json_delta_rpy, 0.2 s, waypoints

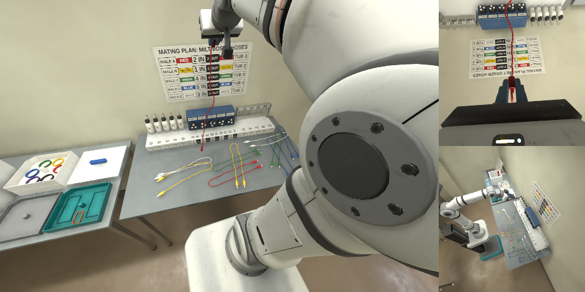R 570 -30 630, 84 -1 -54, 2 100 1, 13. Base. Head -17 47. Camera 0 127 747, 65 -20 -73, -29 -96 0

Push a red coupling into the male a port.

{"arm": {"position": {"x": 4.5, "y": -23.5, "z": -68.7}, "rotation": {"roll": -0.1, "pitch": 7.1, "yaw": -2.5}, "grip": 0.00}, "base": {"forward": -0.1, "left": 0.0, "turn_left": 0.0}, "head": {"pan": 0.0, "tilt": -0.2}}
